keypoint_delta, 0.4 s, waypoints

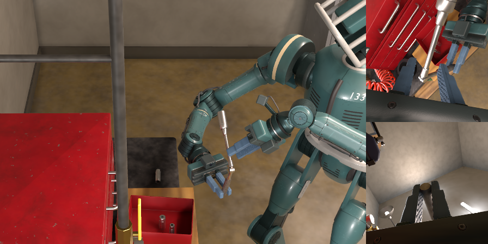R 162 1246 1175, 45 1 -90, 89 -5 44, 15. L 182 1093 1173, -72 70 4, 63 62 46, 34. Camera 1426, 2 65 76, 100 -4 0

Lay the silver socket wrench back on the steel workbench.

R471486568468541497444549478 L537465498500500500500500500
